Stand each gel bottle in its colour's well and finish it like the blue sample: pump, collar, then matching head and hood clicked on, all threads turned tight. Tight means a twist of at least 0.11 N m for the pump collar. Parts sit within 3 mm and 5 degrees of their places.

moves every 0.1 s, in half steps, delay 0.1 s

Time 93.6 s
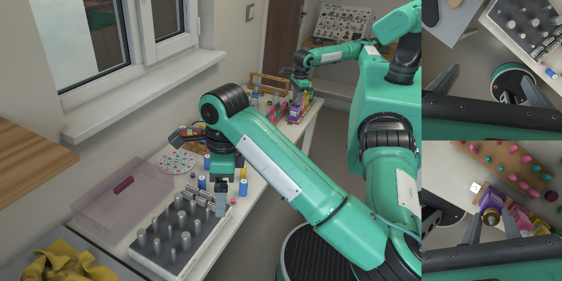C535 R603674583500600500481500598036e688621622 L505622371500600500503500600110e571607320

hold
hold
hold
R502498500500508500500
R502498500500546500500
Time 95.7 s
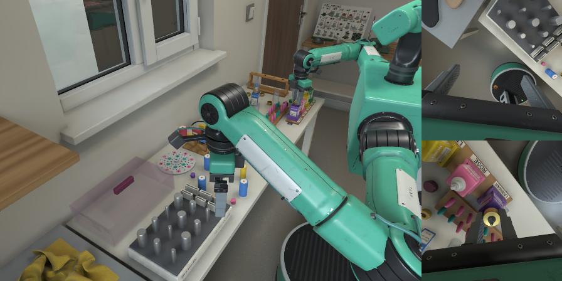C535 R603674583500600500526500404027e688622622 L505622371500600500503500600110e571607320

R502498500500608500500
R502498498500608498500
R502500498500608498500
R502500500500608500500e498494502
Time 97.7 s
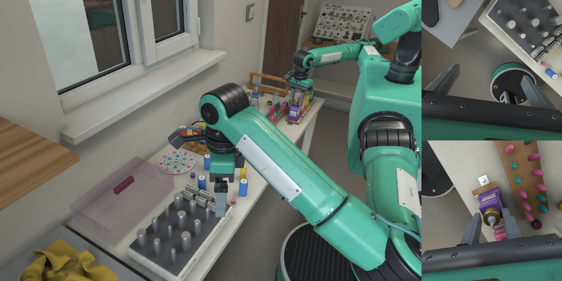C535 R603674583500600500429500571037e688622622 L505622371500600500503500600110e571607320

R502500502500454502500
R502498500500414500500
R502498500500398500500
R502500500500394502500
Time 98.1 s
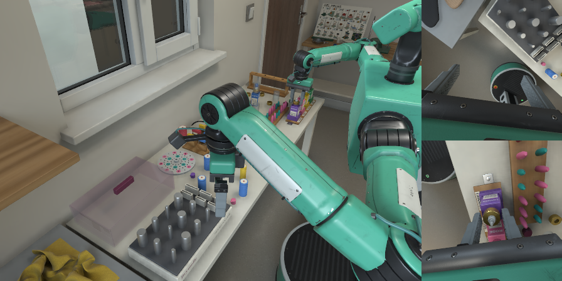C535 R603674583500600500406500535036e688622622 L505622371500600500503500600110e571607320

R502498500500392502500
R502498500500392502500
R502500500500392500500
R502500500500392500500
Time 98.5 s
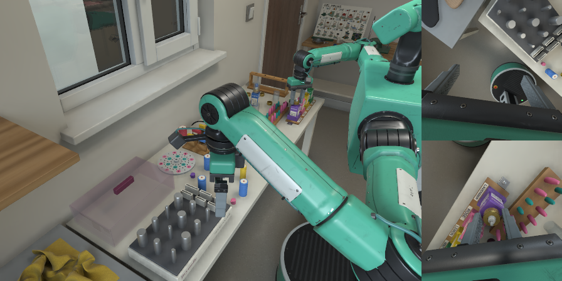C535 R603674583500600500410500456036e688622622 L505622371500600500503500600110e571607320

R502498500500392502500
R502498500500394502500
R502498500500392502500
R500500502500392502500
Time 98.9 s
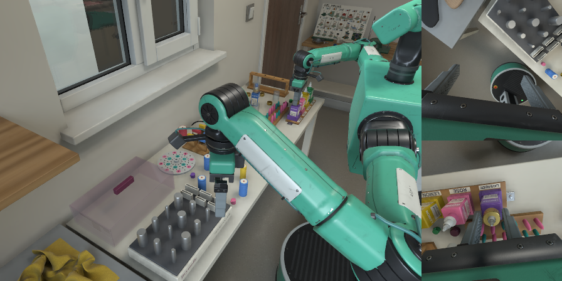C535 R603674583500600500470500405036e688622622 L505622371500600500503500600110e571607320

R502500502500392502500
R502498500500392500500
R502498500500392500500
R502498500500392502500
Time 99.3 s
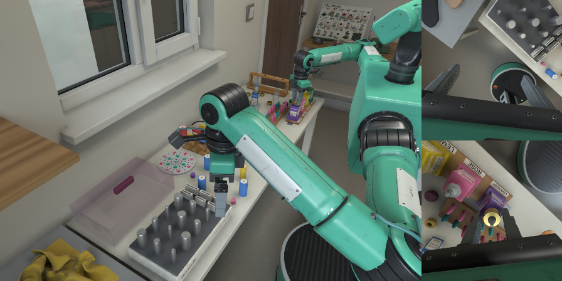C535 R603674583500600500549500413036e688622622 L505622371500600500503500600110e571607320

R502498500500392502500
R502500500500392500500
R502500500500392500500
R502498500500394502500
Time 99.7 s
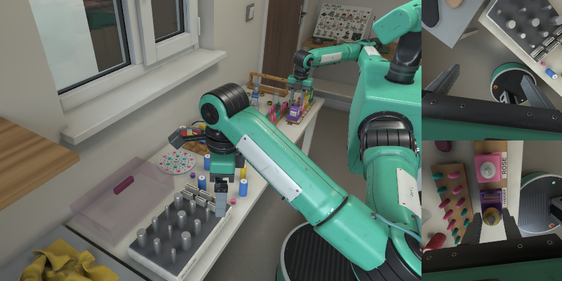C535 R603674583500600500597500476036e688622622 L505622371500600500503500600110e571607320

R502498500500392502500e500496502
R502500500500392500500
R502500502500394500500
R502500502500392500500
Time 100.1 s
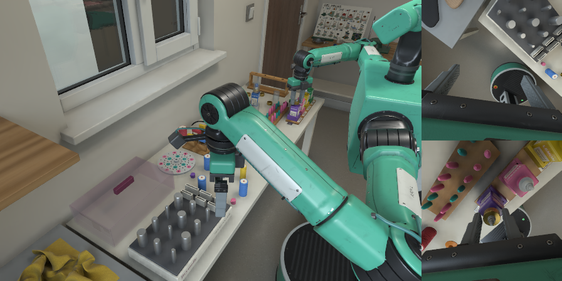C535 R603674583500600500584500554036e688622622 L505622371500600500503500600110e571607320

R502498500500392502500
R502498500500392502500
R502498500500394502500
R502498500500400500500
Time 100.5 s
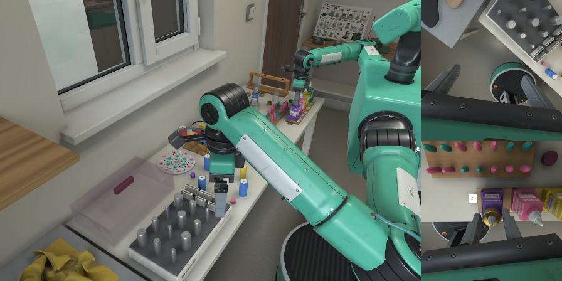C535 R603674583500600500519501598036e689622622 L505622371500600500503500600110e571607320

R502500500500438500500
R500500500500478500500
hold
hold
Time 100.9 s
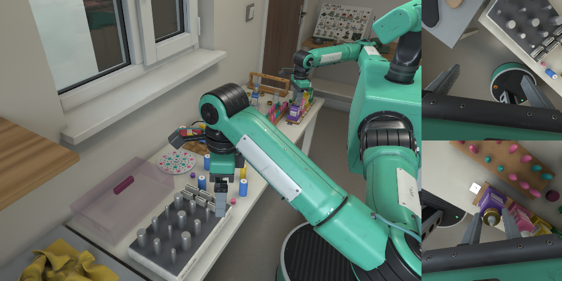C535 R603674583500600499481501598036e688622622 L505622371500600500503500600110e571607320

R502498500500500500464
hold
hold
hold
